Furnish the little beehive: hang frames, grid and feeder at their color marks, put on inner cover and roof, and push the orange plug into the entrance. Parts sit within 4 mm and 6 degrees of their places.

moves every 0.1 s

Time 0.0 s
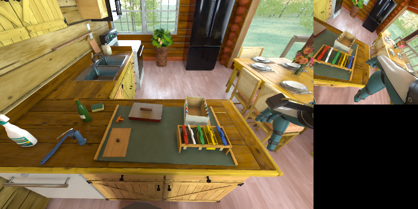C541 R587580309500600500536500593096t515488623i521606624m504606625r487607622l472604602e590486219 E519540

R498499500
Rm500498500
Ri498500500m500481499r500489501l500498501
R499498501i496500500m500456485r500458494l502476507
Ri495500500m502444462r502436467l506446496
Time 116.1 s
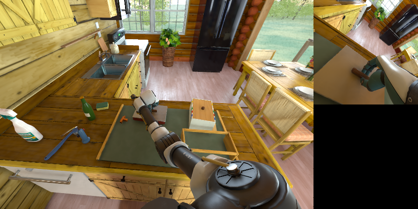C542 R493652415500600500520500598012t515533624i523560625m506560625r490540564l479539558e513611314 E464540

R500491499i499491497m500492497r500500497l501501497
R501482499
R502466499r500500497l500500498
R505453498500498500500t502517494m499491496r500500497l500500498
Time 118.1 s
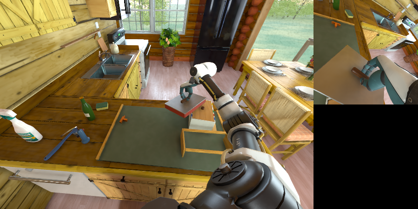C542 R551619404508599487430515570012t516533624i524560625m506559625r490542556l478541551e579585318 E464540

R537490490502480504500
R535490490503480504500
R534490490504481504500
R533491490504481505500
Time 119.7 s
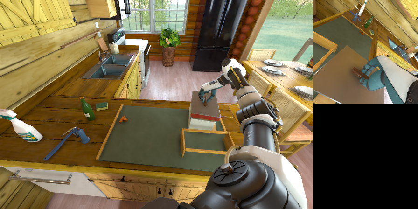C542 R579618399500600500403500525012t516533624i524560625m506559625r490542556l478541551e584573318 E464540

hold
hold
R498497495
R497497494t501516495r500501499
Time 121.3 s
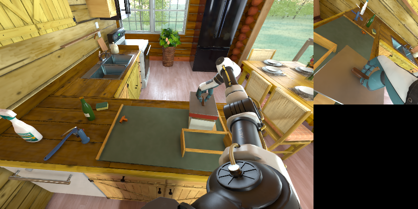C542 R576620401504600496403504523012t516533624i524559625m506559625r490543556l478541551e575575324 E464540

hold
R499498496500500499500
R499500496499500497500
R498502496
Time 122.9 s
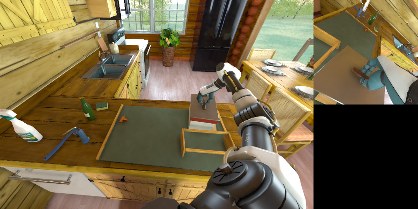C542 R578625398507600499403507523012t516533624i524559625m506559625r490543556l478541551e583576317 E464540

R501501497502500505500
R501502497501500505500
R500501498
R499500497
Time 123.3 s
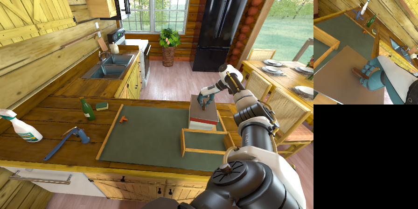C542 R578626398500600500403500523012t516533624i524559625m506559625r490543556l478541551e583576318 E464540

R498499497
hold
hold
R499497497
hold
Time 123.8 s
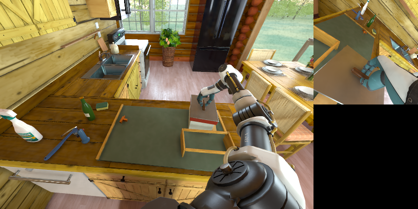C542 R578626398501600500403500523012t516533624i524559625m506559625r490543556l478541551e582577318 E464540

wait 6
R498498497t500513496i498494498m500493497
Rt500504499i499498499m500498499
Rt500499500i500501500m500501500
Rt500497500i501503500m500503500
R499498497t500495500i501505500m500505500
Rt500495500i500506500m500507500r500498504l500499502
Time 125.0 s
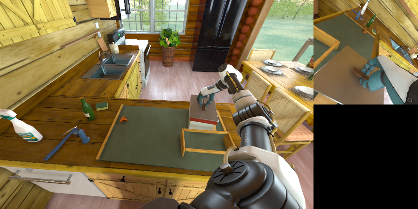C542 R578626398501600500403501523018t515529624i524562625m506562625r490543556l478541551e582577318 E464540

Rt500497500m500505500r500499503l501498505
Rr500498507l500499504
Rr500499504
R499496497l500500502
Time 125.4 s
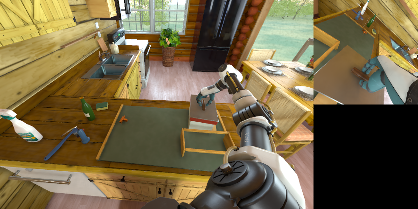C542 R578626398501600500403501523026t515526624i524567625m506567625r490540562l478540555e582577319 E464540

R499492497r500500502
R499486497r500500502
R499481496r500500502l500500502
R499482496r500500502
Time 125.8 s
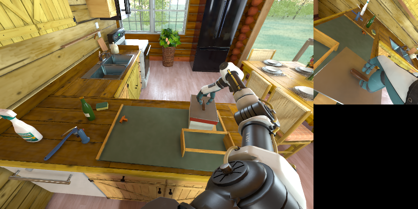C542 R578622398501600500403500523026t515526624i524567625m506567625r490540564l478540557e584575318 E464540

R499487497r500500502
R498493497l501500501
R498496498
hold
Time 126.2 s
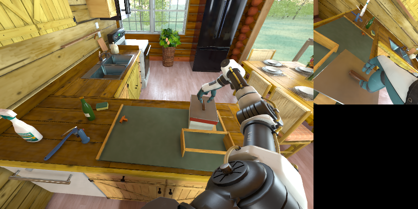C542 R578619398501600500403501523026t515526624i524567625m506567625r490540566l479540559e584574318 E464540

Rl500499501
R499498497
hold
R499498497501500500500
hold
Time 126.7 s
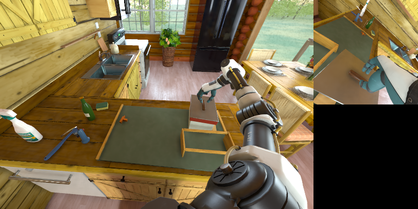C542 R578619398501600501403500523026t515526624i524567625m506567625r490540566l478539560e584573318 E464540

hold
hold
Rt500499501i500502501
Rt500491502i499512503m499493496
Rt499478502i497525502m499481478
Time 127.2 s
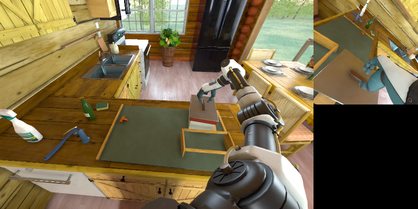C542 R578619398501600501403500523032t515521626i523574628m506563622r490540566l478539560e585573318 E464540

Rt500468499i494531498m499479463
Rt500471497i493526496m499487460
Ri495516496m501495472
Rt500492498i496507498
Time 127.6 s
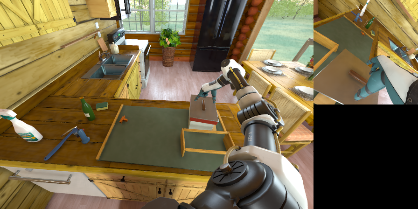C542 R578619398501600501403500523070t515490624i517605624m506544578r490540566l478539560e585573318 E464540

Rm501499494
hold
R499497497i500499500
R497493497
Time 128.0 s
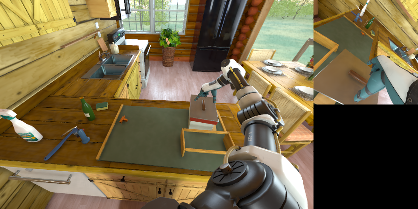C542 R578619398500600501403500523070t515488623i515603624m506544574r490540566l478539560e585573318 E464540

R494488497500502500500t500503501i500497501
R483490497499506501500t500504501i500498500
R469496497498511502500t500507501i500496500
R456504497496515502500t500507501i500497500
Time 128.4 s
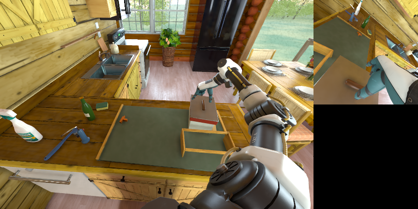C542 R569617398499600499406500533061t515494624i515595627m506544574r490540566l478539560e589571315 E464540

R448510497496518503500t500509500i500497499
R444513498496519504500t500511500i500496498
R445513498496519504500t500511500
R446514499496519504500t500511500i500493499
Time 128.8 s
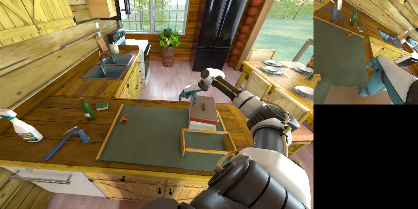C542 R547623398494600493418499557046t515506625i515590625m506544574r490540566l478539560e591574312 E464540

R446514499496519503500t500501500i500498500
R445513498496520503500t500506500i500492501m500500499r500500499l500501499
R446513498496520503500t500506500i500492500m499500500r499500500l501500500
R445514498496520504500t500510500i500489500m500500501r500500501
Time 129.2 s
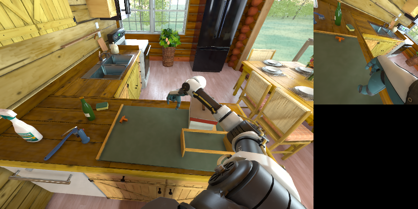C542 R525629398487599490437500577034t515513625i515581626m506544574r490540566l479539559e580592312 E464540

R445513499497519504500t500509500i500489500m500500501r500500501
R444513499498520504500t500509500i500488500
R445514498498520504500t500509500i500494500
R445514497499520504500t500503500i500495500
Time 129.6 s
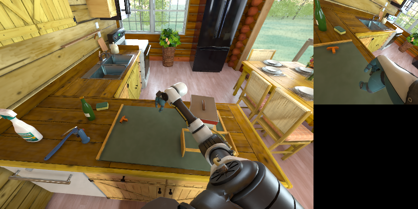C542 R503635399478597491460500592018t515524625i516569626m506544575r490540566l479539560e557611311 E464540

R446514497500519505500t500504500
R446514497500519505500t500504499i500493499m500500499r500500499l500500499
R447514497499519505500t500502500i500499500m500500499l500501500
R447514498499519505500m500500499
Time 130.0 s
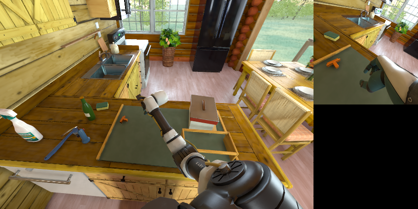C542 R480641399468595497487499599013t515527624i516566626m506544574r490540566l479539559e531621306 E464540

R448514498500520504500m500500501
R448513497500520504500i499501500m500500501
R448513496500519505500l500499500
R452515497500517505500
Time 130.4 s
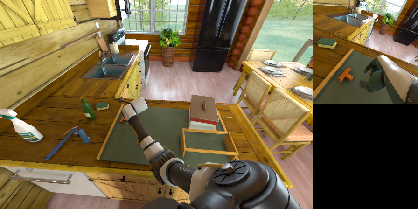C542 R459648399462593505514500599014t515526625i515567626m506544575r490540566l479539560e508620300 E464540

R459517497500514504500
R473516498500510502500
R487513498
R497507499
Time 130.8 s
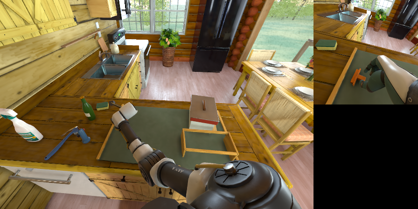C542 R449654399461592510526501597014t515526625i515567626m506544575r490540566l479539560e498617299 E464540

R499503499
R500500499
hold
R500499498
hold
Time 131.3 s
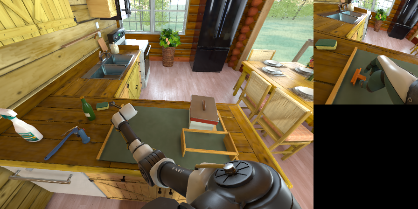C542 R449655399461592510525500597014t515526625i515567626m506544575r490540566l479539560e498617298 E464540

hold
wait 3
R500498500
R501498501
hold
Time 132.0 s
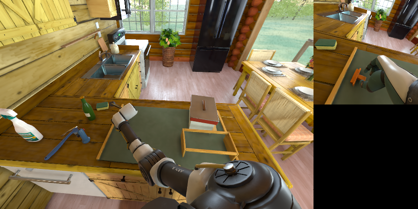C542 R449655400461592510525500597014t515526625i515567626m506544575r490540566l479539560e498617299 E464540

hold
hold
R498504500501501501500
R495510501
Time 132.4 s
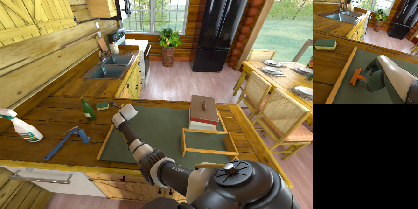C541 R449657400460591511526500597014t515526625i515567626m506544575r490540566l479539560e498617299 E464540

R494512501
R495509500t500506500i501494500
R497506499
R498503499t500506500i501493500
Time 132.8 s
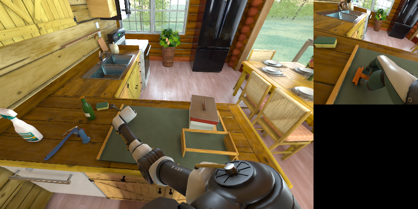C542 R447661401460591511526500597007t515531625i516562626m506544575r490540566l479539560e497616300 E464540

Rt500506500i500494500
Rt500505500i500494500
Rt500502499i500497499
Rt500506497i501493497m500500499l500501499
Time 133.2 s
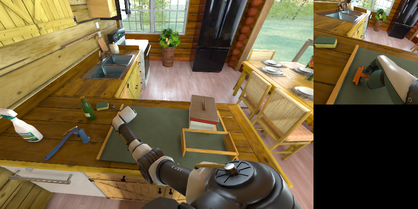C542 R447661401460591511526500596004t515533625i516559626m506544575r490540566l479539560e497615300 E464540

Rt501510496i502489496m500500497r500500497l501500497
Rt501511496
Rt501511497m500500497r500500497l501501497
R501495498m500500497r500500497l501500497
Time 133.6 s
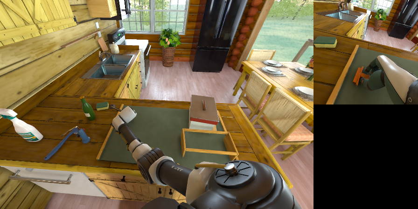C542 R447661401460591511526500596003t515534624i516559626m506544571r490540562l479540556e497615300 E464540

R503490498m500500497
R506479497m500500497r500500497l500500498
R508465497
R507454497t501510497m500500497r500501497l500500498
